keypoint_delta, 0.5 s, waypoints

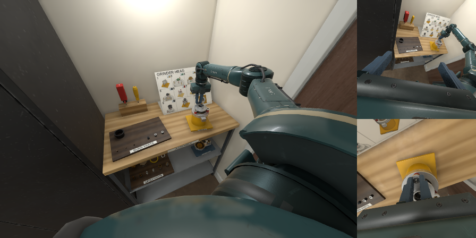R 129 426 644, 0 100 0, 98 0 20, 15. L -308 -14 12, 12 60 79, 98 -21 0, 110. Base. Head -38 42. Camera 573, 0 67 74, 100 0 0

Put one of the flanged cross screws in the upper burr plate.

R500500500485500497515500503 L500500501500500500500500500 B500500500
